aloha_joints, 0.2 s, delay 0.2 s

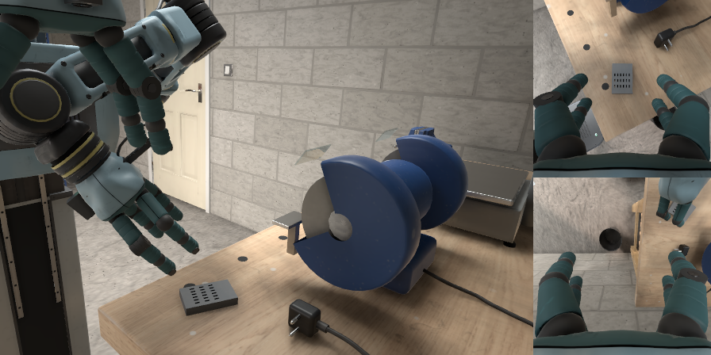R joints 126 16 -116 58 -53 98 127, 552 -128 1150, 0 0 -100, 0 100 0, 112, tips 19 -66 131, 19 66 131, -19 66 131, -19 -66 131. L joints 116 -8 -116 84 -82 100 56, 458 23 991, 29 58 -77, 89 -45 0, 85, tips 19 51 131, 19 -51 131, -19 -51 131, -19 51 131. Torso joints 676. Camera 828 -237 1210, -60 74 -29, 77 64 4
[2.018, -0.141, -2.017, 1.472, -1.437, 1.738, 0.980, 0.76, 0.019, 0.051, 0.131, 0.019, -0.051, 0.131, -0.019, -0.051, 0.131, -0.019, 0.051, 0.131, 2.208, 0.278, -2.016, 1.012, -0.934, 1.706, 2.208, 1.00, 0.019, -0.066, 0.131, 0.019, 0.066, 0.131, -0.019, 0.066, 0.131, -0.019, -0.066, 0.131, 0.676]

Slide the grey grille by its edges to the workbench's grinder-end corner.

done
